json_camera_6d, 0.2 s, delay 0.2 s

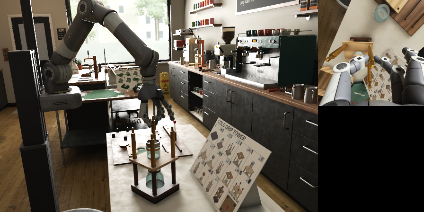R -28 69 1186, 8 96 28, 71 -26 66, 10, tips 0 -17 175, 30 95 176, 0 17 178, -30 94 176. Base. Camera 1427, -4 -97 -25
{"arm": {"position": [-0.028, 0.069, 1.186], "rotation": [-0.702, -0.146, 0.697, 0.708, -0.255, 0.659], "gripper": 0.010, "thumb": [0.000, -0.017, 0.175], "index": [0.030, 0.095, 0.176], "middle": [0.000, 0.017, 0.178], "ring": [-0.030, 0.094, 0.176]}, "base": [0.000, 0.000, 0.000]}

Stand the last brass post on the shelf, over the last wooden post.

{"arm": {"position": [-0.028, 0.073, 1.187], "rotation": [-0.702, -0.147, 0.697, 0.707, -0.261, 0.657], "gripper": 0.000, "thumb": [0.000, 0.011, 0.160], "index": [0.030, 0.095, 0.176], "middle": [0.000, -0.026, 0.153], "ring": [-0.030, 0.094, 0.176]}, "base": [0.000, 0.000, 0.000]}
